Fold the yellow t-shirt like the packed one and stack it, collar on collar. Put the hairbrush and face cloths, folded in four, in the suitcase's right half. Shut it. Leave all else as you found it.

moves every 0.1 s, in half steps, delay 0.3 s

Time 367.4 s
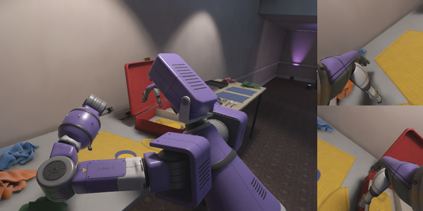C518 R500596547500600500418500557096t515488623i521606624m504606625r487607622e582588545 L429619461500600500582500443096t515512623i521394624m504394625r487393622e442601377

hold
B501501495
B503505483
B507511467
B510516451
B513519439
B514521432
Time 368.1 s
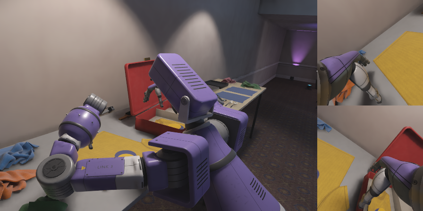C518 R503596549500600500420500560096t515488623i521606624m504606625r487607622e584588545 L429619465500600500580500440096t515512623i521394624m504394625r487393622e441601379

B515522428
B515521431
B513519438
B511516449
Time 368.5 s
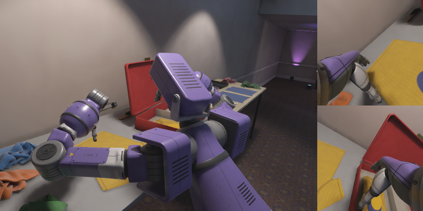C518 R519596555500600500432500573096t515488623i521606624m504606625r487607622e597588537 L431619485500600500568500427096t515512623i521394624m504394625r487393622e428601398

B507511463
B504506480
hold
hold
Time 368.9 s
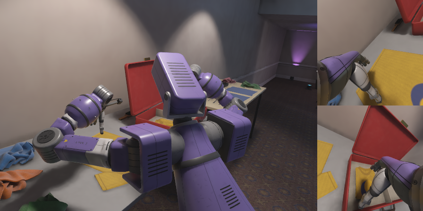C518 R534596558500600500445500584096t515488623i521606624m504606625r487607622e610588526 L436619504500600500554500416096t515512623i521394624m504394625r487393622e418601420

hold
hold
hold
hold
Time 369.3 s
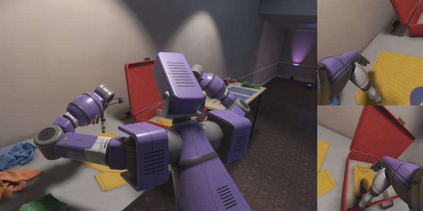C518 R537596558500600500447500585096t515488623i521606624m504606625r487607622e612588524 L437619507500600500553500415096t515512623i521394624m504394625r487393622e417601425

R496502497496500502500
R491506491494500505500
R484510486489498510500
R478514477482498513500
R471516472477500516500e504500498
R466518463471500519500e505502497
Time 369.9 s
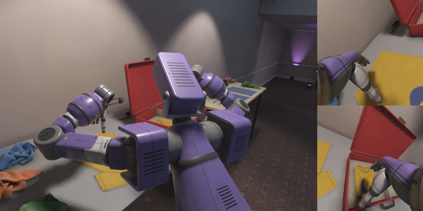C518 R536597557498600498447501585096t515488623i521606624m504606625r487607622e612589524 L437619507500600500553500415096t515512623i521394624m504394625r487393622e417601425

R463518456465502524500e507508496
R459516449455504527500e505508497
R457510445450506529500e509510496
R454502438442508531500e507510496
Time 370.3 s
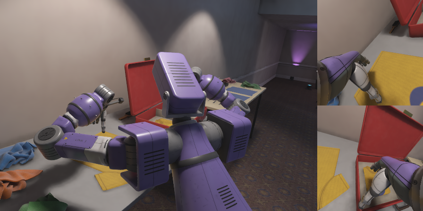C518 R529600551487598482446508584096t515488623i521606624m504606625r487607622e612589524 L437619507500600500553500415096t515512623i521394624m504394625r487393622e417601425

R454494438435512530500e509512496
R454484438426516530500e509512496
R457474443416520528500e511514495
R460462451407524528500e506510495
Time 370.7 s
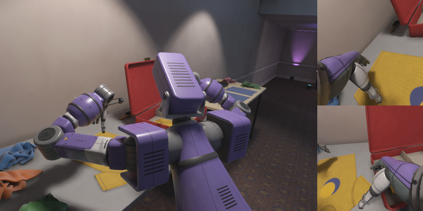C518 R519602538467581451446527580096t515488623i521606624m504606625r487607622e613591523 L437619507500600500553500415096t515512623i521394624m504394625r487393622e417601425

R463450465399528525500e508510494
R468446485394530521500e508512494
R470442506385532516500e506514495
R474442528383532515500e506512495
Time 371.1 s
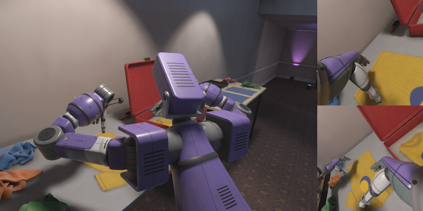C518 R509594524445531422447559561096t515488623i521606624m504606625r487607622e615594522 L437619507500600500553500415096t515512623i521394624m504394625r487393622e417601425

R477446549379532513500e507510496
R482456567379530513500e505510497
R483464579382528514500e504514498
R487476587385528512500e494514501
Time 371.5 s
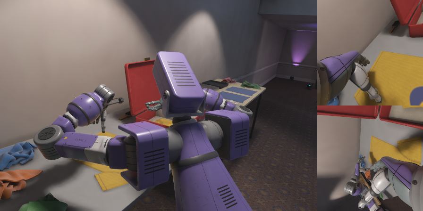C518 R502579525429463440446583513096t515488623i521606624m504606625r487607622e617596521 L437619507500600500553500415096t515512623i521394624m504394625r487393622e417600424

R483490588387526511500e491514504
R481502583393526510500e484512508
R477520571402524506500e483508511
R474534555408520498500
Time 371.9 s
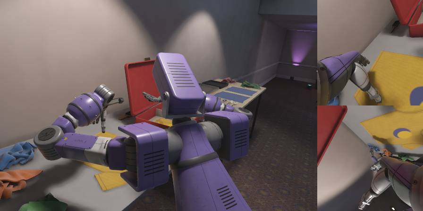C518 R498571544427431505436564458096t515488623i521606624m504606625r487607622e617599521 L437619507500600500553500415096t515512623i521394624m504394625r487393622e417601425

R468552538412516492500
R464564518414512484500e469508515
R464580495419508475500e469502515
R466592468421502465500e469498515
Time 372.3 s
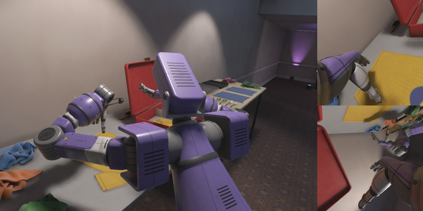C518 R494575562436455562425521438096t515488623i521606624m504606625r487607622e613601523 L437619507500600500553500415096t515512623i521394624m504394625r487393622e417601425

R473596444425496461500e471496514
R483596424431490454500e469496513
R496594406435486449500
R508582394441482449500
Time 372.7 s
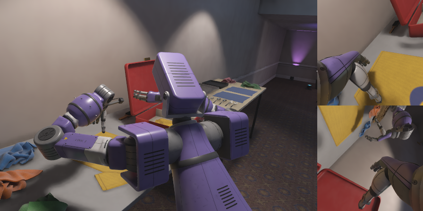C518 R487594562438510578421495438096t515488623i521606624m504606625r487607622e606602526 L437619507500600500553500415096t515512623i521394624m504394625r487393622e417601425

R520572387447480446500
R534558388454476447500
R543544392459474449500
R548530403465476452500
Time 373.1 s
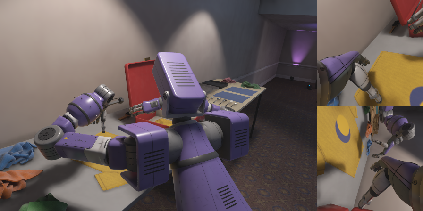C518 R485615543445563555425492435096t515488623i521606624m504606625r487607622e600601529 L437619507500600500553500415096t515512623i521394624m504394625r487393622e417601425

R553520414472476456500
R551512428477476462500e483488506
R550504438479478466500
R546500448483480470500
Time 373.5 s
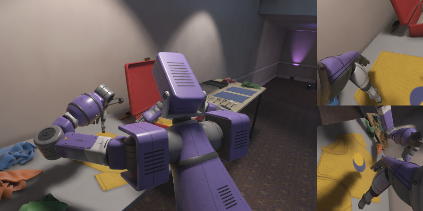C518 R495626519468592524435497424096t515488623i521606624m504606625r487607622e594599531 L437619507500600500553500415096t515512623i521394624m504394625r487393622e417601425

R539498461486482476500
R531496472490486480500
R522496480493490486500
R514498488496494491500
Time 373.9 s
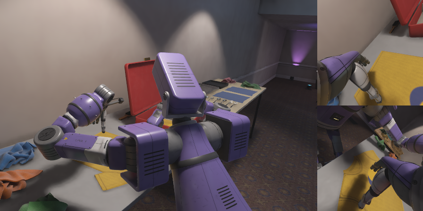C518 R506628504490599506448500414096t515488623i521606624m504606625r487607622e591598532 L437619507500600500553500415096t515512623i521394624m504394625r487393622e417601425

hold
hold
hold
R499504498t500504501i500496501m500496500r500496500 L499504507500506500500t500496501i500504501m500504500r500505500
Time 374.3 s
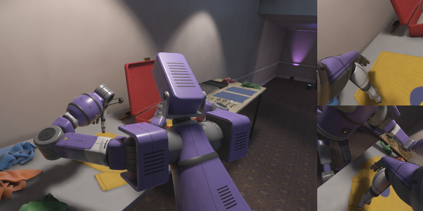C518 R512627499500600500455500410096t515488623i521606624m504606625r487607622e589597532 L437619507500600500553500415096t515512623i521394624m504394625r487393622e417601425

R499508498t500510501i500490501m500490500r500490500 L496510515500514500500t500490501i500510501m500510500r500510500
R500510500t500511501i500488501m500488500r500488500 L494518523500520500500t500489501i500512501m500512500r500512500
R499512503t500513500i500488500m500488500r500488500 L492520529500526500500t500487500i500512500m500512500r500512500
R500514500t500512500i500489500m500488500r500488500 L494522532500528500500t500488500i500511500m500512500r500512500
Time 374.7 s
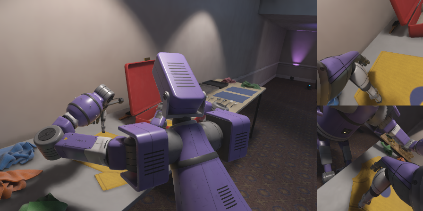C518 R512627499500600500455500410096t515489623i521604625m504605625r488606622e589597532 L437619507500600500551500414096t515511623i521396625m504395625r488394622e417601425

R500516500t500512500i500489500m500488500r500488500 L494522532500528500500t500488500i500511500m500512500r500512500
R500514500t500513500i500489500m500488500r500488500 L494522532500528500500t500487500i500511500m500512500r500512500
R500514500t500506500i500493500r500493500 L494522532502528499500t500494500i500507500r500507500
R500514500t500511499i500494499m500497499r500495500 L493522530502528499500t500489499i500506499m500503499r500505500
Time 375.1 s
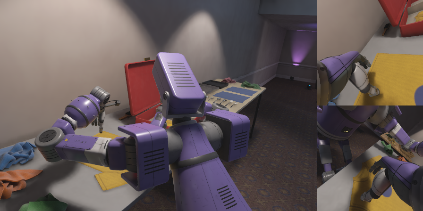C518 R512630499500600500455500411069t515505624i521588626m504590625r488590622e590599532 L436623513500600500535500406069t515495624i521412626m504410625r488410622e417603426

R500514500t500499500i500498500m500498500r500498500 L493522530501528502500t500501500i500502500m500502500r500502500
R500514500t500503500i500497500m500496500r500496500 L494522532501528502500t500497500i500503500m500504500r500503500
R500516500t501512498i500492499m500495500e506500499 L494522532500528500500t501488498i500508499m500505500
R500516500t500501500i500498500m500499500r500498500 L494522532502528499500t500499500i500502500m500501500r500502500
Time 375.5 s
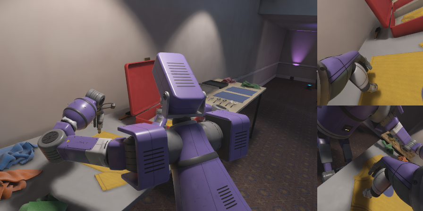C518 R512633499500600500455500411046t515516624i521577625m504578625r488578622e590600532 L435628520500600500516500401046t515483624i521423625m504422625r488422622e418606428

R500514500t500508499i500495500m500497500 L494522532502528499500t500492499i500505500m500503500
R500514500t499495501i500503501m500500501 L493524530500528500500t499505501i500497501m500500501
R500514500 L493522530500528500500
R500514500m500501500 L492522533500528500500m500499500
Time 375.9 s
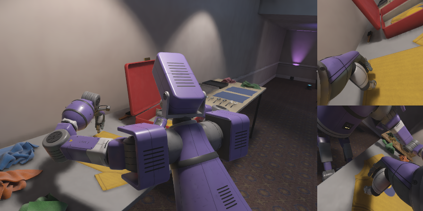C518 R512636499500600500455500411033t516525623i521571625m504574625r488575622e591601532 L433633526500600500495500400033t516475623i521429625m504426625r488424622e420608433

R500514500 L494520532500528500500
R500514500 L494520529501526502500
R500512500 L494518525501524502500
R500510500 L494514521500518500500
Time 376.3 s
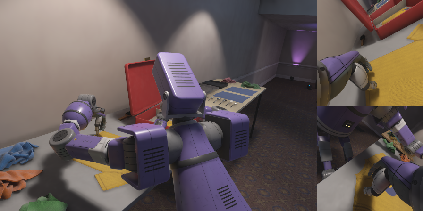C518 R512639499500600500455500410039t515520624i521574626m504574626r488575622e591602532 L432638533501600500474500403039t515480624i521426626m504426626r488425622e424609440

R500506500 L496510515500512500500
L499504507501506502500
hold
L500500500
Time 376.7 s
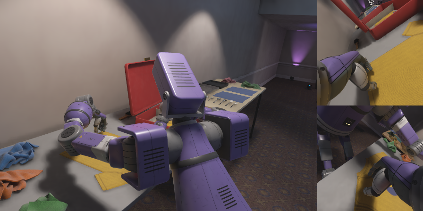C518 R512642499500600500455500410039t515520624i521574626m504574625r488575622e591604531 L430641539500600500458500409039t515480624i521426626m504426625r488425622e428609447

hold
R500502500
R501504502 L499504503
R502508504 L500508504
R503512505 L501512506
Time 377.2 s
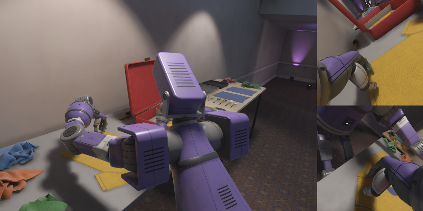C518 R512642499500600500455500410039t515520624i521574626m504574625r488575622e591604531 L430642540500600500456500410039t515480624i521426626m504426625r488425622e429609448

R503516505 L503516505
R502518504 L503518505
R502518504 L502518504
R501518502 L501518502e499502498
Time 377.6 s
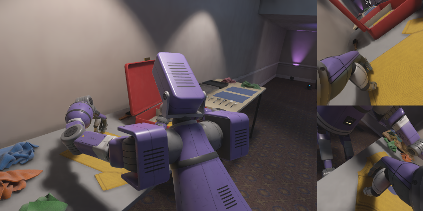C518 R512643499500600500455500411039t515520624i521574626m504574625r488575622e592604531 L430644540500600500456500410039t515480624i521426626m504426625r488425622e429609449

R500516500 L500516500
R500512500 L497512499
R500508500 L499510498
R500506500 L500506500
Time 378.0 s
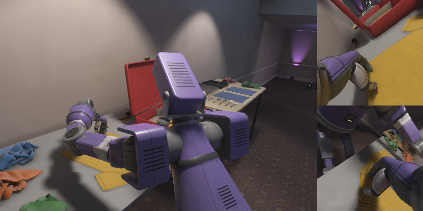C518 R513647500500600500455500411039t515520624i521574626m504574625r488575622e592606531 L431647541500600500456500410039t515480624i521426626m504426625r488425622e430611450

hold
R500504500500500500500i500501500 Lt500501500
hold
hold
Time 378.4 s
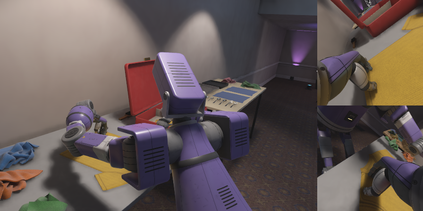C518 R512649500500600500455500410039t515520624i521574626m504574625r488575622e593607531 L431649541500600500456500410039t515480624i521426626m504426625r488425622e430611449

R500504500504500498500t501500500 L500506500496500500500t501501500i500499499
R500506500507500496500 L500506500492500502500
Rt501499500
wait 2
Rt500505500i500496500m500496500r500495500 Lt500495500i500503501m500504500r500505500
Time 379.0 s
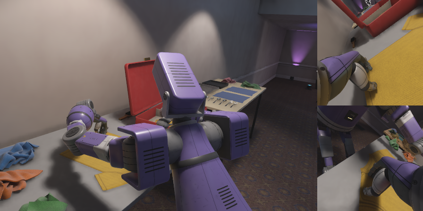C518 R512649500501600502455502411040t515519624i521574625m504574625r488575622e592607531 L431649541499600498456498410040t515481624i521426625m504426625r488425622e431610450

Ri500495500
Rm500495500r500495500 Li500503500m500504500r500505500
Rt499504500i500495500m500496500r500495500 Lt499496500i500505500m500504500r500505500
Rt499504500i500496500m500496500r500495500 Lt499496500m500504500r500505500
Rt500504500i500496500m500496500r500495500 Lt500496500i500504500m500504500r500505500
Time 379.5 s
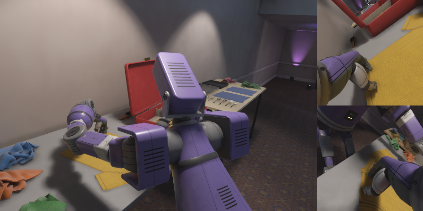C518 R512649500501600502455502411034t516522624i521571625m504571625r488571622e592607531 L431649541499600498456498410035t516478624i521427625m504429625r488429622e431610451

Rt500505500i500496500m500496500r500495500 Lt500496500i500504500m500504500r500505500
Rt500505500i500496500m500496500r500495500 Lt500496500i500504500m500504500r500505500
Rt500505500i500496501m500496501r500495500 Lt500495500i500504500m500504500r500505500
Rt500505500i500497501m500496501r500495500 Lt500495500i500504500m500504500r500505500
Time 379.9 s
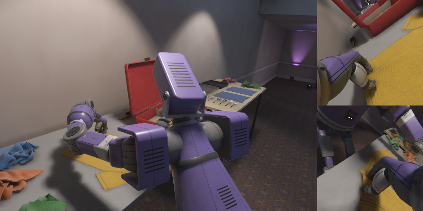C518 R512649500501600502455502411025t515526624i521566625m504567625r488565622e592607531 L431649541499600498456498410026t515474624i521432625m504433625r488435622e431610451

Rt500505500i500496500m500496500r500495500 Lt500495500i500504501m500504501r500505500
Rt500505500i500494500m500494500r500494500 Lt500495500i500504501m500504501r500505500
Rt500505500i500494500m500495500r500494500 Lt500495500i500505500m500505500r500505500
Rt500505500i500495500m500495500r500494500 Lt500495500i500507500m500506500r500505500
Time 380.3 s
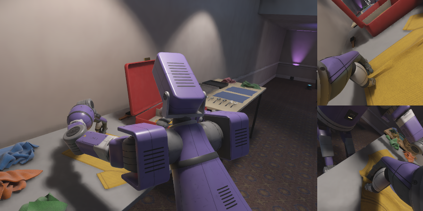C518 R512649500501600503455503411015t515532625i521561626m504562626r488559622e592607531 L431649541499600498456498410016t515469625i521437625m504438625r488441622e431610451

Rt500506500i500494500m500495500r500494500 Lt500494500i500506500m500505500r500506500
Rt500507500i500494500m500495500 Lt500494500i500506500m500505500r500506500
Ri500493498m500494499r500497499 Lt500493500i500507499m500506500
Rt501504498i500496499m500493499 Lt500492499i500508498m500506499
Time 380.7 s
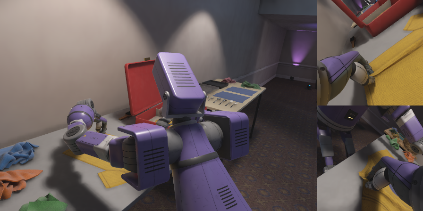C518 R512649500501600503455503411004t515537625i521555626m504556625r488552622e592607531 L431649541499600498456498410006t515464625i521443626m504444626r488447622e431610451

Rt501515495i500492497m500496498 Lt500495498i500506498
Rt504533486i498482492m501492495 Lt501477491i499514495m500507496
Rt506548474i497473486m501488492 L497508499t504460480i497523489m501512493
Rt507552468i495471484m501486491 L497508499498500501500t507450469i496531483m501515491
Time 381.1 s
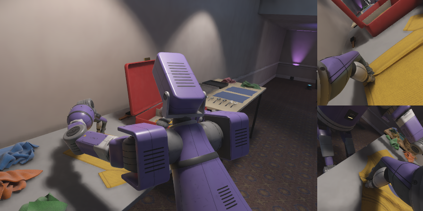C518 R512649500501600503455503411002t514536626i521553626m504552626r487548622e592606531 L431648541499600498456498410000t515462626i521447626m504448627r488453622e431610451

Ri493472485
Ri496472484
R500506500
Ri496472484
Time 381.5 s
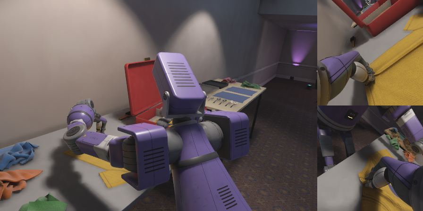C518 R512649500501600503455503411000t515537626i522551626m504552625r487549622e592606531 L431649541499600497456497410000t516461626i522447626m505451625r488453622e431610451

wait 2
Rm500485492
hold
Rt509550469 L500506500
R500496500 L500498500
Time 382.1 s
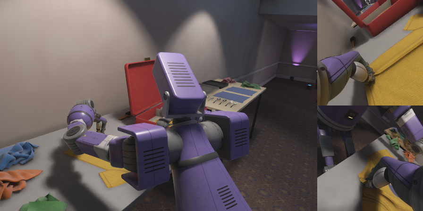C518 R512649500501600503455503411000t513538626i522551626m505553625r487549622e592606531 L431649541499600497456497410000t516461626i522447626m505451625r488453622e431610451

R501482502498500501500 L500484500502500499500
R500464500496500502500 L500464500
R502450499495500503500e504474503 L499448498505500497500
R501442502495500503500 L499442498507500496500
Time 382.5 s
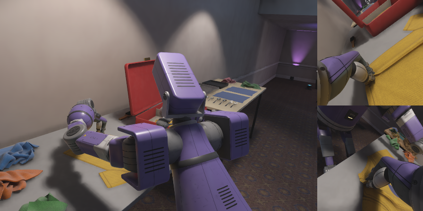C518 R512648500501600503455503411000t512538625i522550626m503553625r487549622e592606531 L431648541499600497456497410000t517461626i522447626m505451625r488453622e431610451

R502440504493500504500 L499442498509500496500
R502440504493500504500 L500440500511500495500
R502442504493500504500 L501440502511500495500
R503442505492500502500 L502442504511500495500
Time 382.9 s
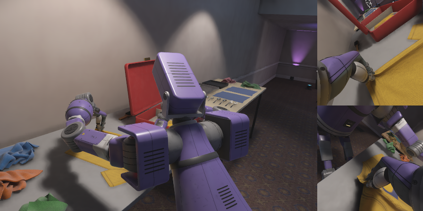C518 R513637500499600499455499410000t512538625i522550625m503553626r487549622e592602531 L431638541501600501456502410000t517461626i522447626m506451625r488453622e429607450

R503444505490500503500 L502442504511500495500
R504442507491500504500 L502444504511500495500
R504442509493500504500e503478501 L503442505513500494500e496480495
R504444509493500504500e500476500 L503444505513500494500e496478500
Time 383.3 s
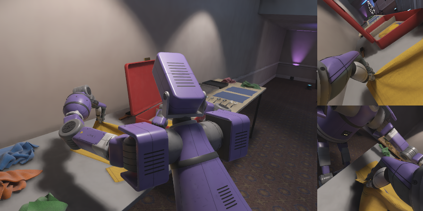C518 R513625501497600494456493411000t512538625i522550625m503553626r487549622e592599532 L431625542505599510456511411000t517460626i522447626m506451625r488453622e428603449

R504442509493500504500e498478501 L503440505511500495500e499478498
R504444509493500504500e498484501 L504444507511500495500
R504444509493500504500e494480501 L504444507511502495500
R504444509491500504500 L504444507513500494500
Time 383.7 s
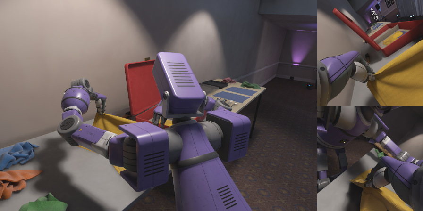C518 R514612502494599488456486411000t512538625i522550625m503553626r487549622e593594532 L432613543509598518457520412000t517460626i522447626m506451625r488453622e427599448

R504444509491500504500 L504444507513500494500
R505444511490500503500 L504444507511500495500
R506442513491500504500 L504442509511500495500
R507444514493500504500 L505444511513500494500
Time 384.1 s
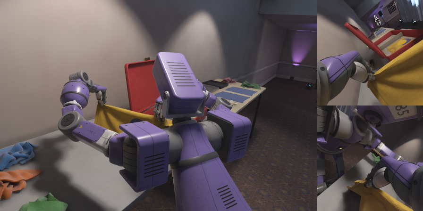C518 R515600504491598482457480412000t512538625i522550625m503553626r487549622e592591532 L433600545513596526458529414000t517460625i522447627m506451625r488453622e427595449

R507446514493500504500 L505446511513500494500
R507446514491500504500e497478499 L503446512511500495500
R507446514491500504500 L506446513511500495500
R510444515491500504500 L509444513511500495500e512470510
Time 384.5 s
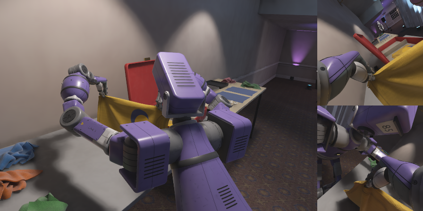C518 R516588507488596476457473414000t512538625i522550625m503553626r487549622e590588532 L434588547517592534459538417000t517460625i522447627m506451625r488453622e429591451

R508442516491500504500 L507440514513500494500
R509444518493500504500 L507444514511500495500
R509446518492500502500 L507448514511500495500
R509450518492500502500 L507450514511500495500
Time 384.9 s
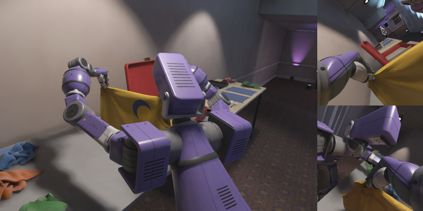C518 R518576510485594470458466415000t512538625i522550625m503553626r487549622e588583532 L435576550520589541460546421000t517460625i522447627m506451625r488453622e431586454

R508452516493500504500 L505452515511500495500
R506462513493500504500 L506460513509500496500
R505472511495500503500 L504470509507498496500
R503482505 L503484505
